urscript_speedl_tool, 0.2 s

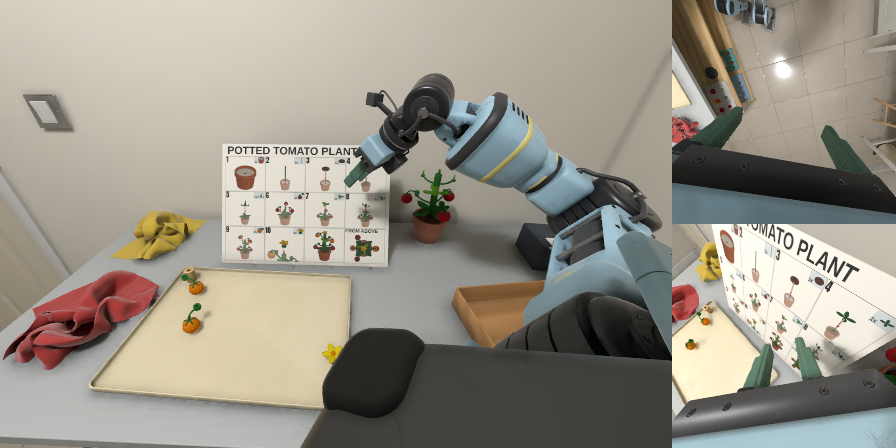R 43 227 551, -50 77 40, 62 0 78, 32. L -413 48 -243, 0 100 0, -50 0 -87, 110. Base. Head -60 32. Camera 459, 0 53 85, 100 0 0

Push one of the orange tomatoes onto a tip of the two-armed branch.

speedl(in_tool([0.085, -0.184, 0.117, 0.12, -0.06, -0.14]), a=5) # right
rq_move(182) # right
speedl(in_tool([0.000, 0.000, 0.000, 0.00, 0.00, 0.00]), a=5) # left
rq_move(0) # left
set_base([0.000, 0.000, 0.00])
set_head([0.00, 0.00])
